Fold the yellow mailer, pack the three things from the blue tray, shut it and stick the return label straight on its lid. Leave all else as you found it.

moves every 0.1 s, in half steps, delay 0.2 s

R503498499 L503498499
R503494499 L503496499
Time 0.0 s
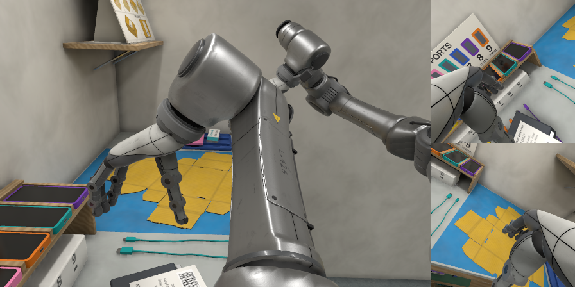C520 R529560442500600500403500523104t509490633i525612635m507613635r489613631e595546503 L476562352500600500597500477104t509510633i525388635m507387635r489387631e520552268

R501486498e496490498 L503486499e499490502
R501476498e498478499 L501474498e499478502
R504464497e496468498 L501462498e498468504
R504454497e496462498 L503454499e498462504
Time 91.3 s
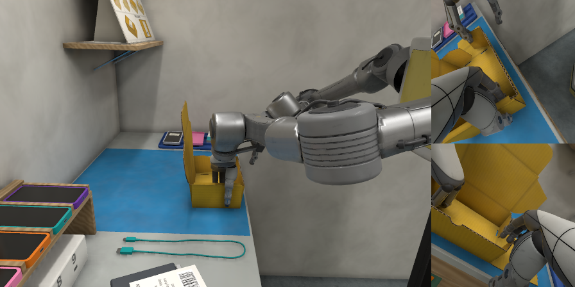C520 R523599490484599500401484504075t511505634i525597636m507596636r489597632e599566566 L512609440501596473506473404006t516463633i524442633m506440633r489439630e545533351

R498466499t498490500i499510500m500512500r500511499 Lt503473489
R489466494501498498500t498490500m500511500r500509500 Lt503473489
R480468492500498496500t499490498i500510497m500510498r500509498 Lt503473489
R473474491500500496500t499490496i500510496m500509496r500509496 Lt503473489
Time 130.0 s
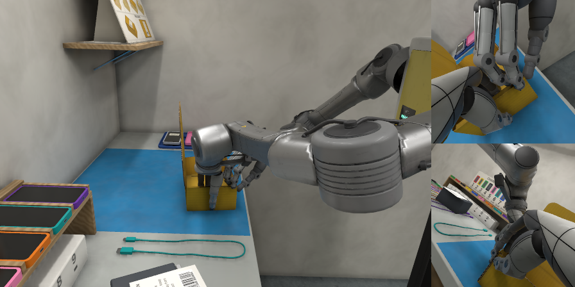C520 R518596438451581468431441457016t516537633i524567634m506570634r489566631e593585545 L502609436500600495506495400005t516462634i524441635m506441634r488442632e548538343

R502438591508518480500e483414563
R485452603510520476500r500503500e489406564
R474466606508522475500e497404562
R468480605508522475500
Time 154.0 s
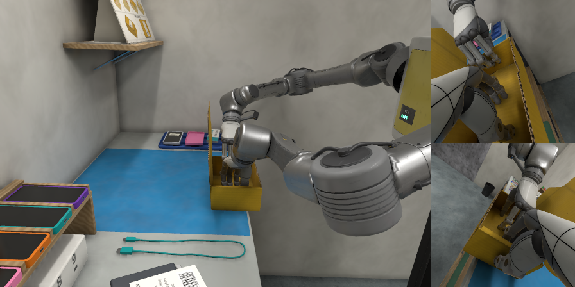C520 R519604488499599486492486401004t517539633i526558635m507561634r489564631e589545570 L520611454500600501527501404048t513481633i526416635m506418635r489416631e551548345

Rt497525490i498483493
Rt497525490
Rt496525490i498484493
R501496498504500500500t496525489r500499500
R503500499514500498500t496526489m499492496
R502504496523502499500t496525490
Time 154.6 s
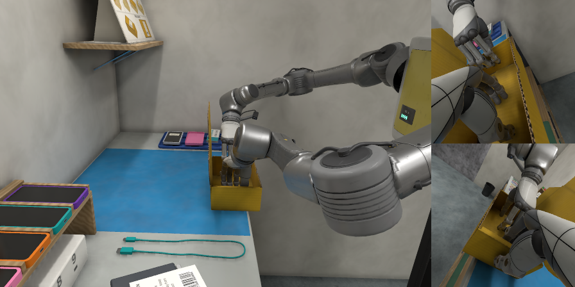C520 R519604488499599486492486401004t517539634i525558635m507560635r489563630e589545570 L520611454500600501527501404048t513481633i525416635m506418635r489416631e551548345

R502510496528500499500t496525490r500498500
R502516496528500499500t495525490m500492496e469488482
R502520496529500497500t495525489
R501524498527500496500t495526489
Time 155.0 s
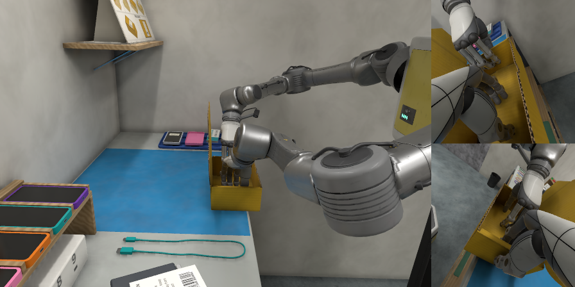C520 R519605488499600500492500400004t517539633i524558635m506560634r489563631e585543568 L520611453500600501527501404048t514480633i526415635m506418635r489416631e551548345

R502526501520500497500t495526489i498486494m500494497r500499500
R503524504513500498500t503529488m500495498r500498499
R502524505t503529488i497486494m500495499
Rt503529488i497486494r500498499
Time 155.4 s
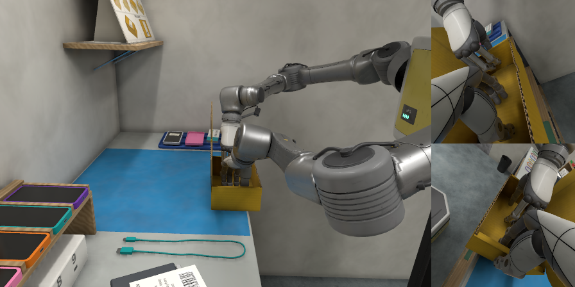C520 R519605487500598518492518402004t516537634i524556634m506558633r489561631e579540564 L520611453499600501527501404047t514480633i526415635m506418635r489416631e551548345

Rt503529488
Rt503529488
Rt503529488
Rt503529488
R502516505t503529488 L502514496
R502502501500500500500t503529488 L502496496
R503494499t503529488 L502488496
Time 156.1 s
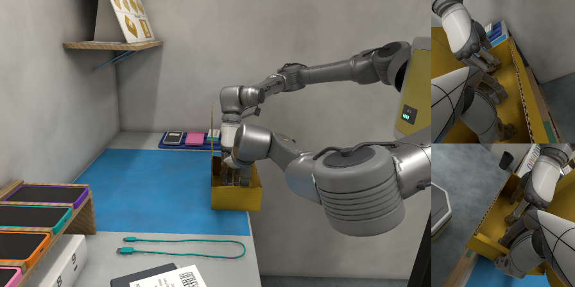C520 R519605487501598520491520402004t516537634i525556634m507558633r489560630e578540564 L520611453500600501527501404047t514480633i526415635m506418635r489416631e551548345

Rt503529488 L501488498i500502500
R493496492t503529488 L491492491t499503500i500498500m500499500
R472496481t503529488 L472494481
R473498483t503529488 L473498483
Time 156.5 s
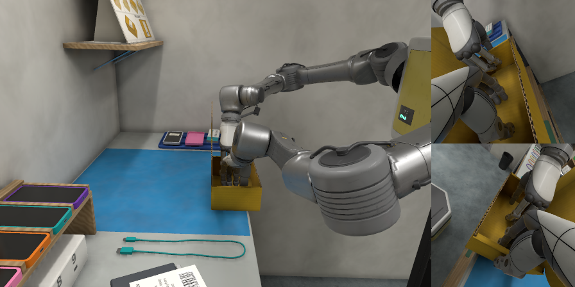C520 R518605487501598520491520402004t516537634i525556635m507559634r489561630e578540564 L520609453500600500528500404043t514478633i525419635m506418635r489416631e551547344

R488500492t503529488 L487500491
Rt503529488
R504498500t503529488m499494497
Rt503529488 L504498500
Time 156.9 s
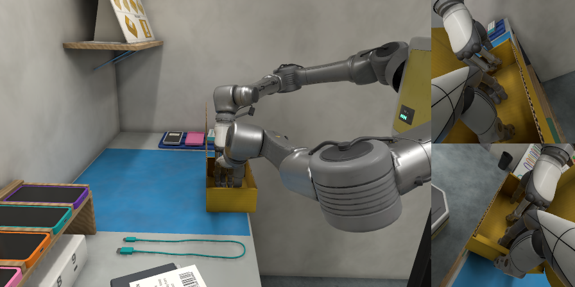C520 R514605485501598520492520402004t516537634i525556635m507559634r489561630e575540561 L515609450500600500528500404048t513481633i525417635m506417635r489416631e550545344

Rt503529488
R501498498t503529488 L501498498
R497500496t503529488 L497498496
R493504492t503529488 L492500494
